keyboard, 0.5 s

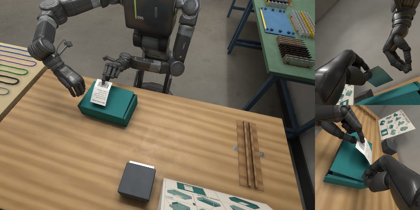R -326 629 511, 3 100 -2, 85 -4 -52, 0, tips 14 43 122, 22 51 126, 4 50 125, -12 50 122, -28 53 109. L -217 600 536, -28 31 -91, 1 95 32, 0, tips 15 -44 123, 16 -55 124, 6 -45 63, -10 -43 56, -22 -41 51. Base. Camera 762, 4 82 57, 100 -5 0

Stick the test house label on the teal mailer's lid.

R> d18 r8 w42 k10 q2 l17
